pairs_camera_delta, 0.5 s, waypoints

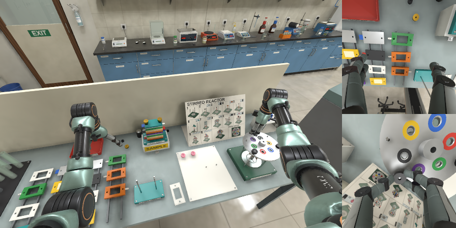R 464 94 788, -1 74 68, -53 57 -63, 17, tips 0 -18 145, 12 17 146, -12 16 146. L -331 164 698, 0 74 68, 98 -15 16, 126, tips 0 75 145, 12 -74 147, -12 -74 147. Base. Head -12 42. Camera 795, 0 -74 -67

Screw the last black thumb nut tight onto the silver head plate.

R: position x=+1 y=+2 z=-2 rotation rx=-0.7 ry=+46.0 rz=+41.9 grip=-16 thumb thumb_x=+0 thumb_y=+15 thumb_z=-6 index index_x=+0 index_y=-8 index_z=-4 middle middle_x=+0 middle_y=-9 middle_z=-3 | L: position x=+0 y=+0 z=+0 | base forward=+0 left=+0 turn_left=+0.0
